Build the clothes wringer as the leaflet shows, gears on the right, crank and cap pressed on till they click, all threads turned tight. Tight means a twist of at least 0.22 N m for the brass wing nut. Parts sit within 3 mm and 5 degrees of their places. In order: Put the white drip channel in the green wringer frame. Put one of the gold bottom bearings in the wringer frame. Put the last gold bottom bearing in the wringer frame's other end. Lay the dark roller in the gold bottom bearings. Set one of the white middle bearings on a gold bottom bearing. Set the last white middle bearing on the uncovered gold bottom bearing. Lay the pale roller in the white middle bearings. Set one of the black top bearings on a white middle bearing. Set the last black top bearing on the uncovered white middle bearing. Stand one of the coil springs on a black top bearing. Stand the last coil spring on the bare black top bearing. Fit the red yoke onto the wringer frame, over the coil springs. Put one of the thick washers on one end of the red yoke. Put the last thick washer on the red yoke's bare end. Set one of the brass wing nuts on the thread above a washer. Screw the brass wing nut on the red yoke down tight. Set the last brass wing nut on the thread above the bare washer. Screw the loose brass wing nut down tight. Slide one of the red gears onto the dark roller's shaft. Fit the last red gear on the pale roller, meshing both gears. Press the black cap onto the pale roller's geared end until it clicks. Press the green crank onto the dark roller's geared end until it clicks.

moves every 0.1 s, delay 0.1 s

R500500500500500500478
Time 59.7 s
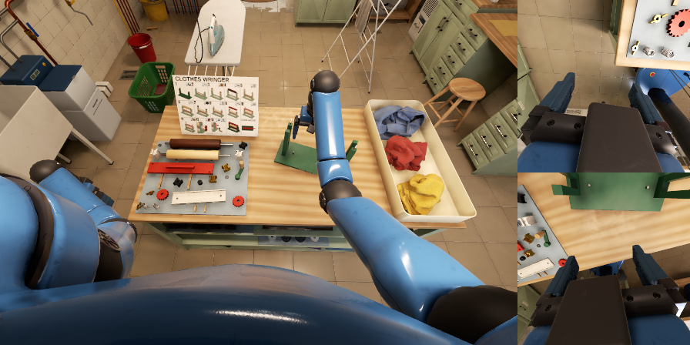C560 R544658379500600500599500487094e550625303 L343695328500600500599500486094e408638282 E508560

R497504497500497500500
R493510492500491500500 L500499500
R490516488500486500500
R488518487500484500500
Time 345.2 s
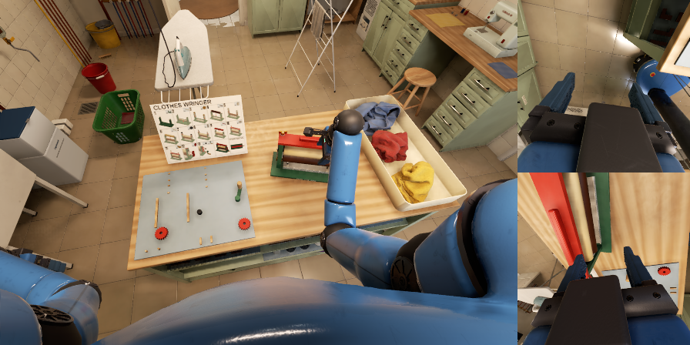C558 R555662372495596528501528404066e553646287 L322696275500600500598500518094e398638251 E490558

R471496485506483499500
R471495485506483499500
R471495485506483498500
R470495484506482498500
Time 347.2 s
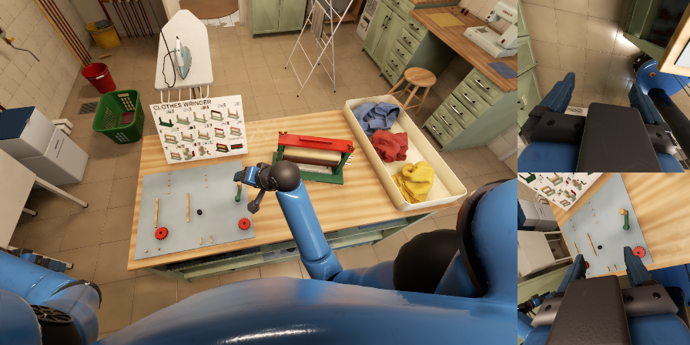C558 R486656339454579540587550500066e548652259 L322696275500600500598500518094e398638250 E490558

R465508491508483499500
R464508491508484499500
R464508491508484499500
R464508491508483499500
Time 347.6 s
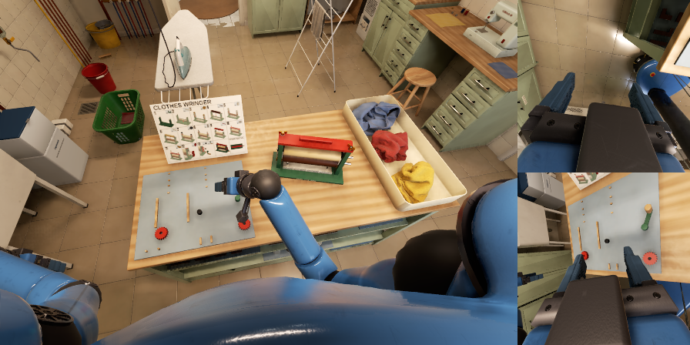C558 R470659335446576537584546528066e547652259 L322696275500600500598500518094e398638250 E490558

R465508491508483499500
R465507491508484498500
R464507491508484498500
R465508491508483499500
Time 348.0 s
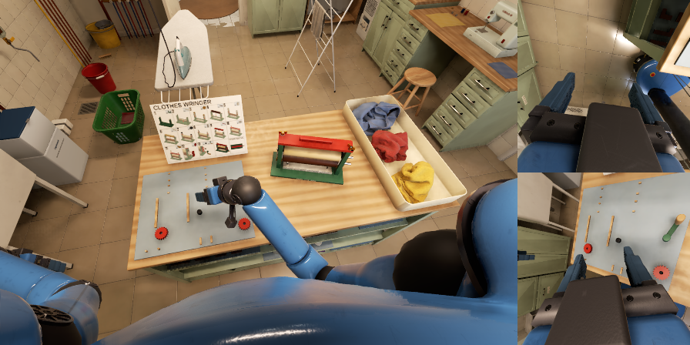C558 R454663331439573532575539554066e543652262 L322696275500600500598500518094e398638251 E490558

R465508491508483499500
R465508491508484499500
R465508490508484499500
R465508490508483498500
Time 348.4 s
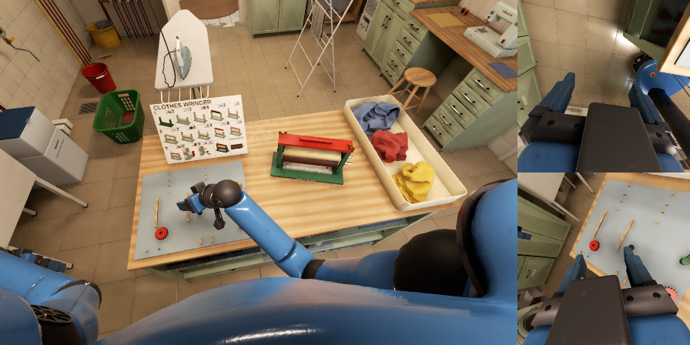C558 R438667327434571524559529575066e536651266 L322696275500600500598500518094e398638250 E490558

R465508491508483498500
R466508491507484499500
R466508490508484499500
R466508490508483499500
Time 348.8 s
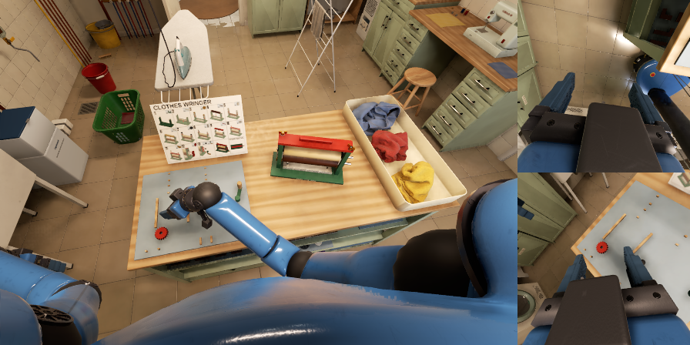C558 R422671322430570515538518591066e527648270 L322696275500600500598500518094e398638250 E490558

R466508490508483498500
R467508491508484498500
R471507491507486499500
R478505493505490499500
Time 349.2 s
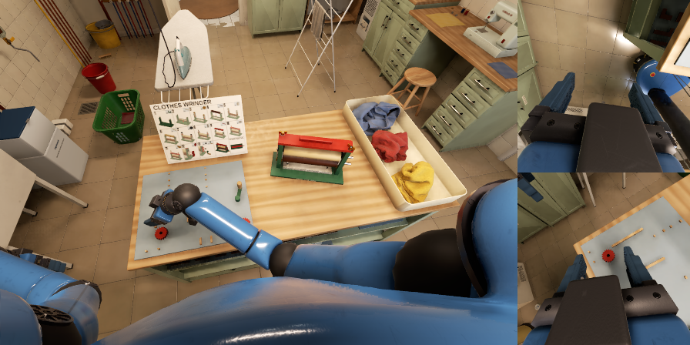C558 R406675318429571506513505599066e516643274 L322696275500600500598500518094e398638250 E490558

R489503497503494499500
R497500500501498500500
R501499500
hold
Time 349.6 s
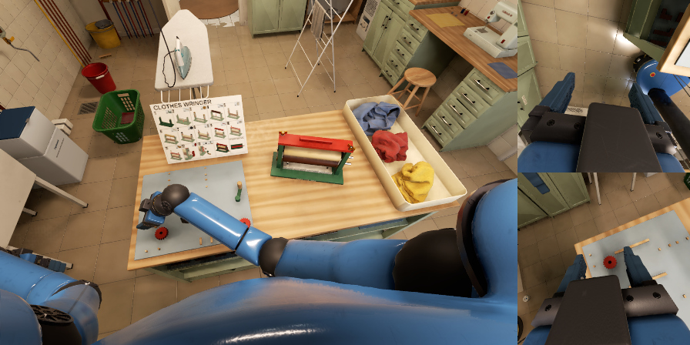C558 R400676316430571502503499600066e511641276 L322696275500600500598500518094e398638250 E490558

R501500500
hold
hold
R500501501
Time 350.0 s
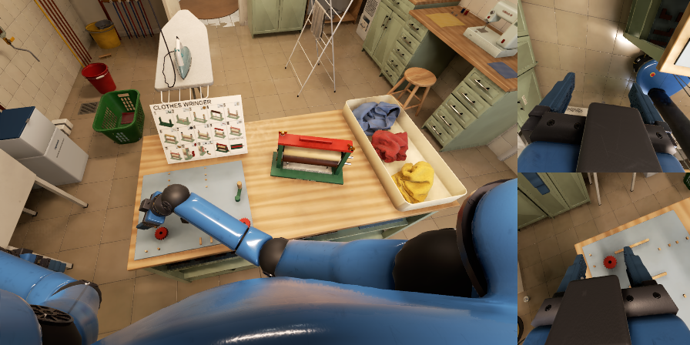C558 R400676316430571502503500600066e511641276 L322696275500600500598500518094e398638250 E490558

hold
hold
R501499500
hold
R500501500 L500501500
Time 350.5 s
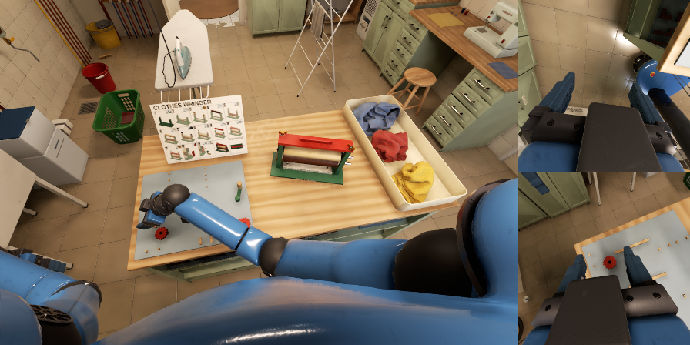C558 R400676316430571502503500600066e511641276 L322696275500600500598500518094e398638250 E490558

R500506500e500507500 L500506500e500506500
R500513499e500514500 L500513500e500514500
R500519499e501519500 L500519500e500519500
R500523500e500520500 L500523500e500520500
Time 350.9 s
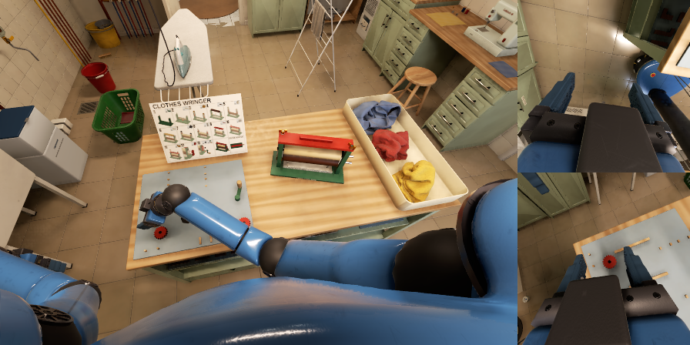C558 R400677316430571502503500600066e511641276 L322697275500600500598500518094e398638251 E490558

R500525500e501520500 L500525500e500520500
R500522500e500520500 L501522500e500520500
R501519500e500520500 L501519500e500520500
R501518500e500520500 L500518500e500520500
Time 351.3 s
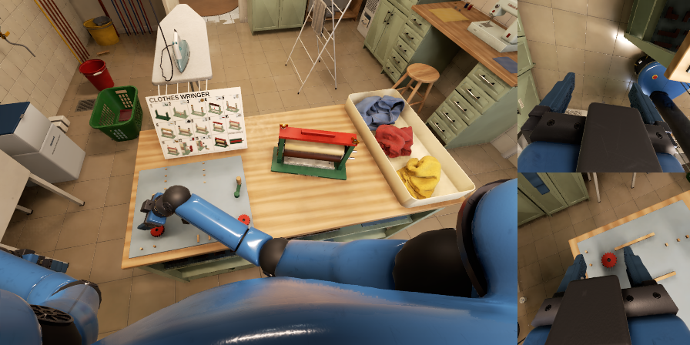C558 R400678316430571502503500600066e512641276 L322698275500600500598500518094e398638250 E490558

R500519500e500520500 L500519500e500520500
R500520500e500520500 L500520500e500520500
R500520500e500520500 L500519500e500520500
R500520500e500520500 L500519499e500520500
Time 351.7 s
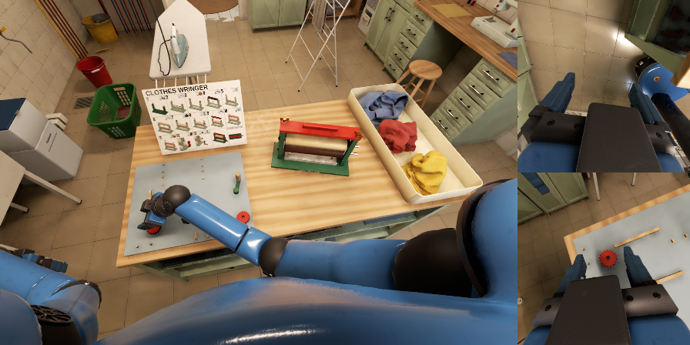C558 R400678316430571502503500600066e511641276 L322698275500600500598500518094e398638251 E490558

R500519500e500520500 L500519499e500520500
R500518500e500520500 L501519500e500520500
R500515500e500520500 L501515500e500520500
R501509500e500516500 L500509500e500516500
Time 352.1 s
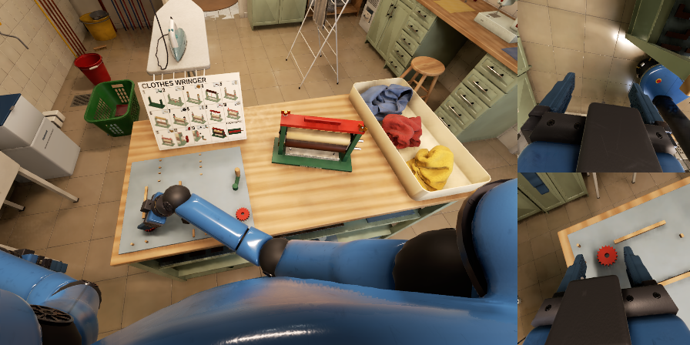C558 R400678316430571502503500600066e511641276 L322698275500600500598500518094e398638250 E490558

hold
hold
hold
hold
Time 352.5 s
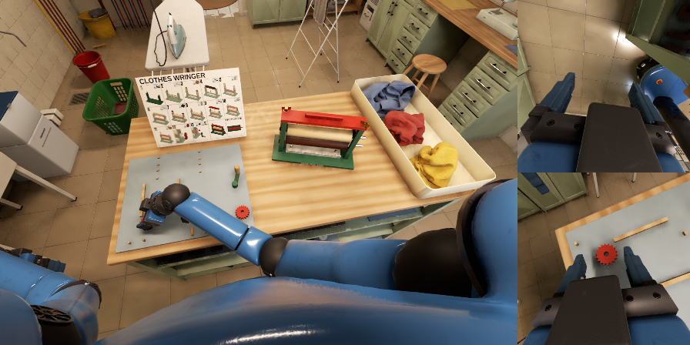C558 R400676316430571502503500600066e512641276 L322696275500600500598500518094e398638250 E490558

hold
R499500501500494500500
R499500502500487500500
R499500504500484500500
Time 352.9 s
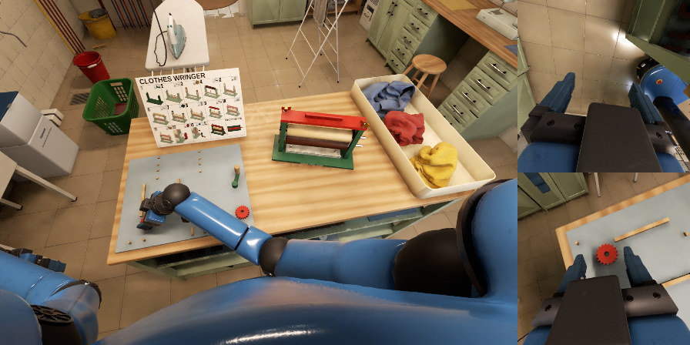C558 R400676316430571500499500600066e511640277 L322696275500600500598500518094e398638251 E490558

R499499504499483501500
R500499503499484501500
R500500503500487500500
R500500501
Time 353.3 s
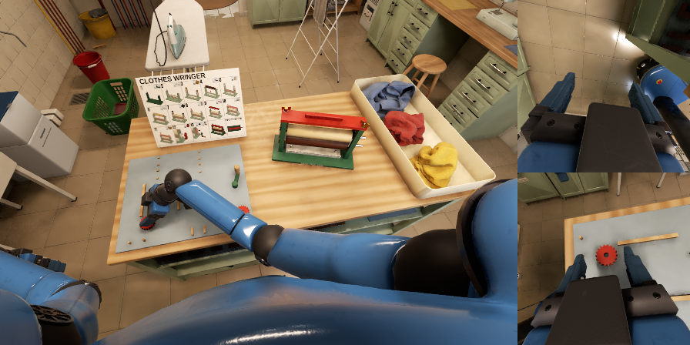C558 R400676318431570482474500597066e507636284 L322696275500600500598500518094e398638250 E490558

R500499500500498500500
hold
hold
R492515497500501499500
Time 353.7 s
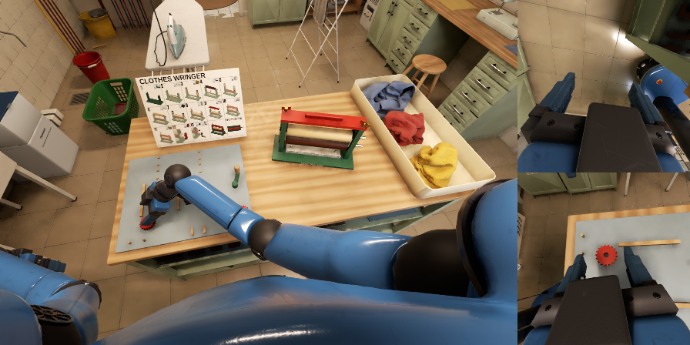C558 R400676318433570477468500595066e505634286 L322696275500600500598500518094e398638251 E490558

R484529494
R483530495
R487526496
R494523498501501500500
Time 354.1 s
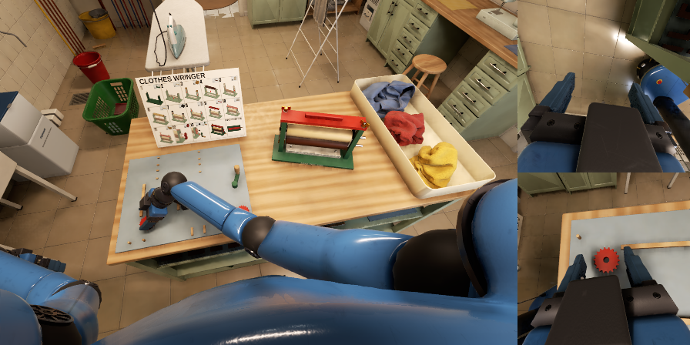C558 R394686316433571478469501595066e500630287 L322696275500600500598500518094e398638250 E490558

R500518499
R501510500
hold
hold
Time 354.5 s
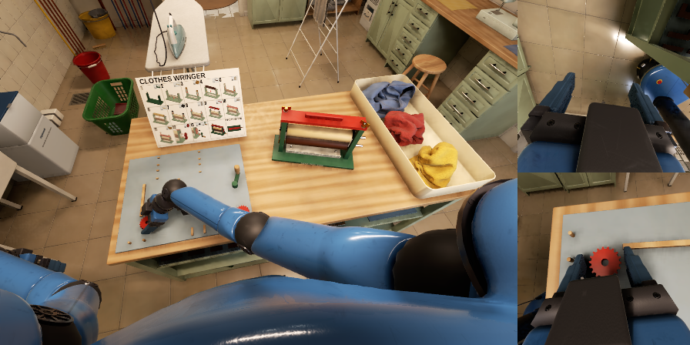C558 R393694316433571479469500595066e497627288 L322696275500600500598500518094e398638250 E490558

hold
R500500500500500500475
hold
hold
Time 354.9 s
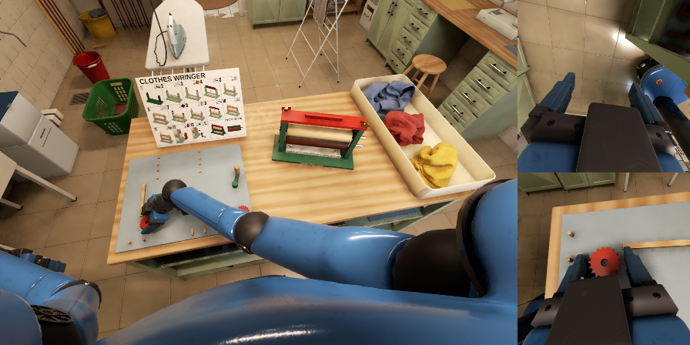C558 R393694316433571479469500595066e497627288 L322696275500600500598500518094e398638250 E490558

hold
hold
hold
hold
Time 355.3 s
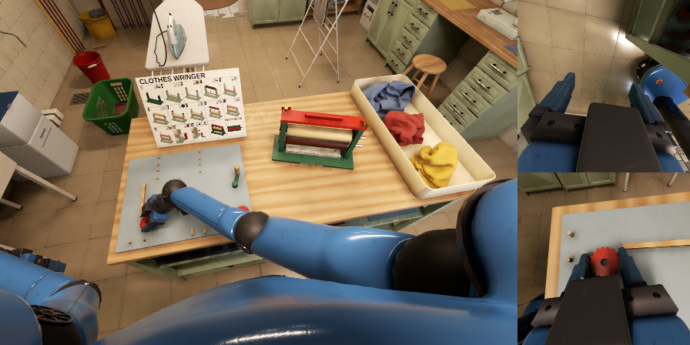C558 R393694316433571479469500595049e497627288 L322696275500600500598500518094e398638251 E490558

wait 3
R504487501499501500500
R510476503497503501500
R524478508494508502500
R538485513490512503500
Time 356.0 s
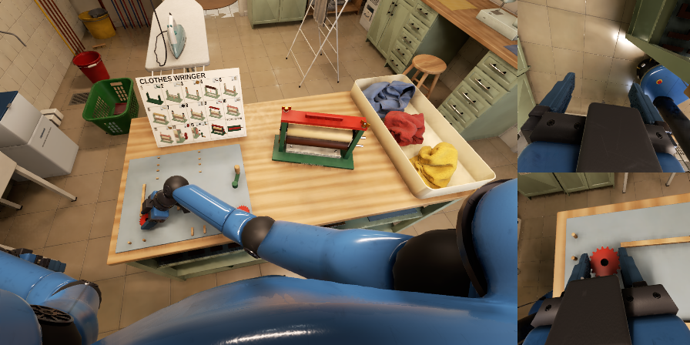C558 R396687317432570479473502596049e501631287 L322696275500600500598500518094e398638250 E490558

R544489515489513504500
R545490516489514504500
R544491516488514504500
R544491516488514504500
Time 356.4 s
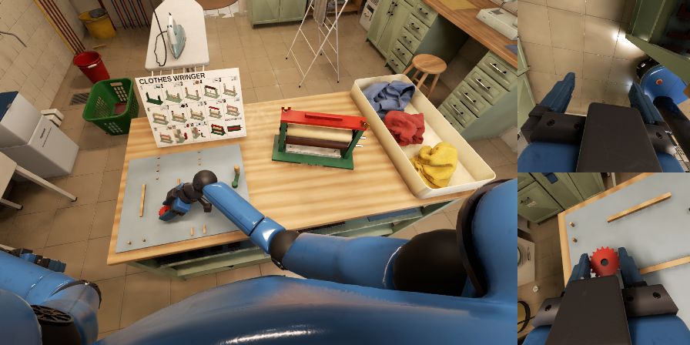C558 R415683324424563484494518598049e518642282 L322696275500600500598500518094e397638250 E490558

R544491516488514504500
R544490516489514504500
R545490517489515504500
R545491517488515504500
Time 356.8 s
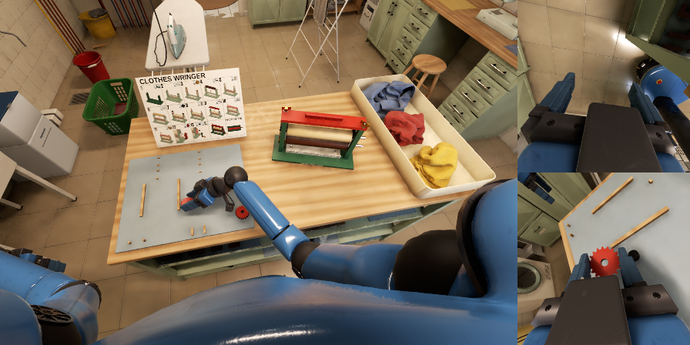C558 R435678331418557490513535593049e533648276 L322696275500600500598500518094e398638250 E490558

R545491517488514504500
R544491518489514503500
R545491518489514503500
R545491517489514504500
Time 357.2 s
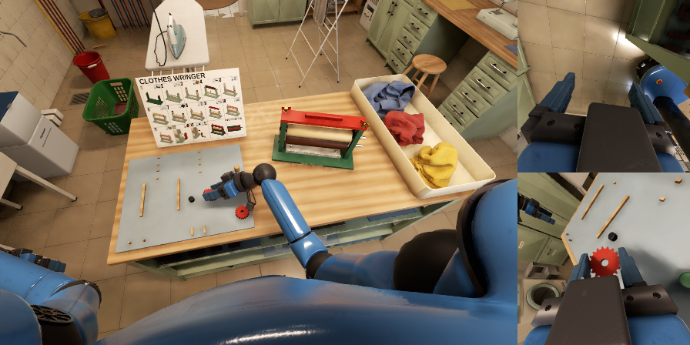C558 R455675339414552499530552580049e542651269 L322696275500600500598500518094e398638250 E490558

R545492517488515504500
R545491518488515504500
R546491518489514504500
R546492518489514503500
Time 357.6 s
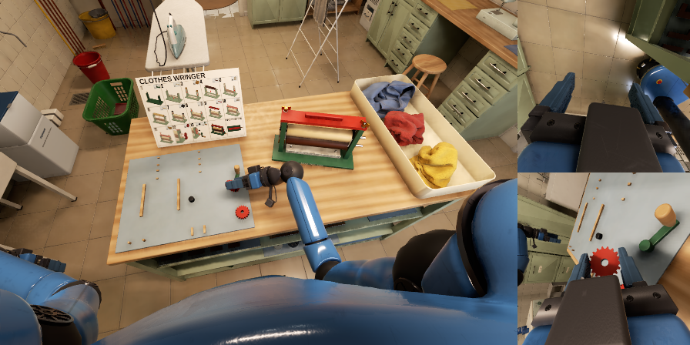C558 R476671347412547510543566561049e547652264 L322696275500600500598500518094e398638250 E490558

R546492518489514503500
R544492517489514504500
R538493515490513503500
R530494512492510502500
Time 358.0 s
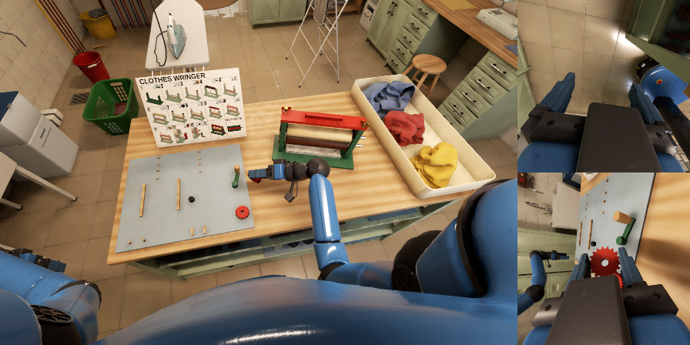C558 R496667354413546521550577539049e550652263 L322696275500600500598500518094e398638250 E490558

R517496508496505502500
R506498503499502501500
hold
R500500500
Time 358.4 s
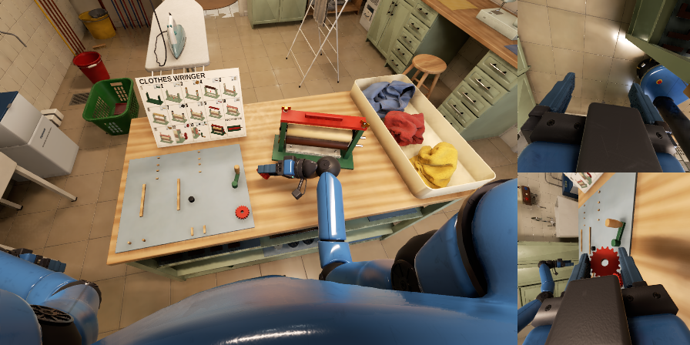C558 R502666357414545524551580531049e550652264 L322696275500600500598500518094e398638250 E490558

hold
R500505500e500505501 L500505500e500505500
R500513500e500513500 L500513500e500513500
R500519500e500519500 L500519500e500519500
R500521500e500521500 L500521500e500521500
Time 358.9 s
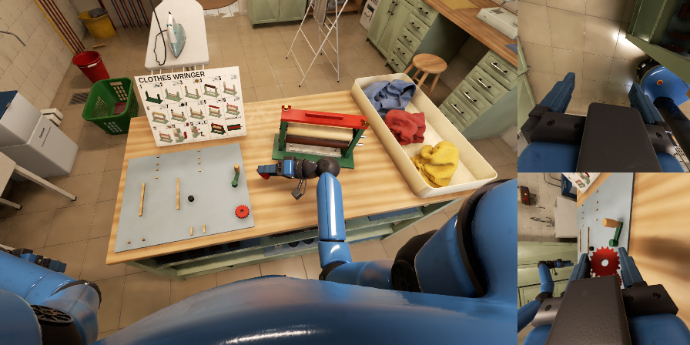C558 R502667357414545524551580531049e550652264 L321697275500600500598500518094e398638251 E490558

R500518500e500521501 L500519500e500521500
R500511499e500515501 L500512500e500515500
hold
hold
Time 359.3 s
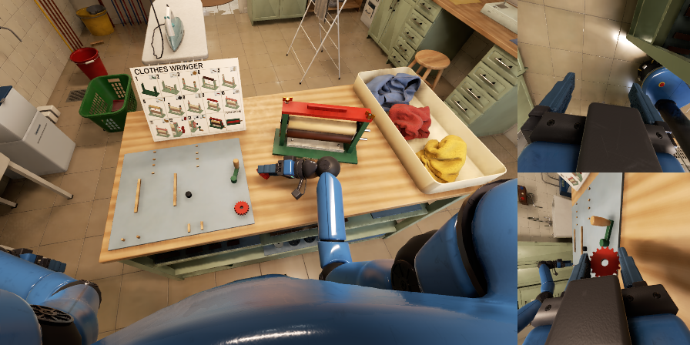C558 R502666357414545524551580531049e550652263 L322696275500600500598500518094e398638250 E490558

hold
R500500500
hold
R502500494
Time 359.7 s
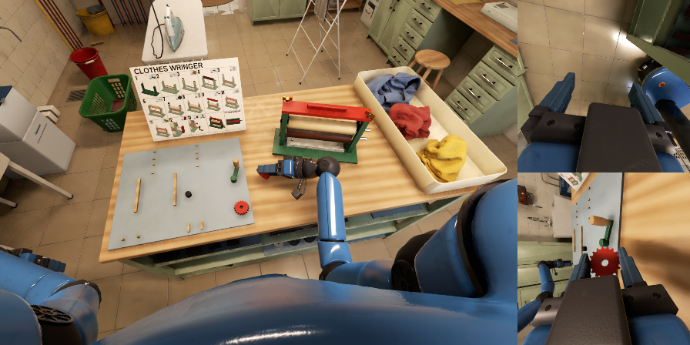C558 R502666357414545524551580531049e550652264 L322696275500600500598500518094e398638251 E490558

R507500480499501500500
R516499472498503501500
R530499476495507502500
R540499488491511503500
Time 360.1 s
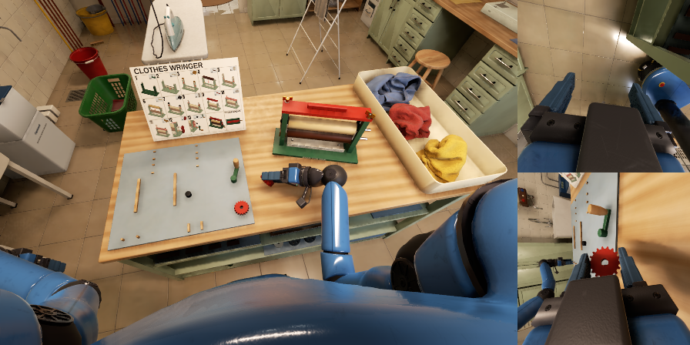C558 R507666348415546526552581527049e550652256 L322696275500600500598500518094e398638250 E490558

R545500503489513504500
R547500514489514504500
R548500519488514503500
R547501519488514503500
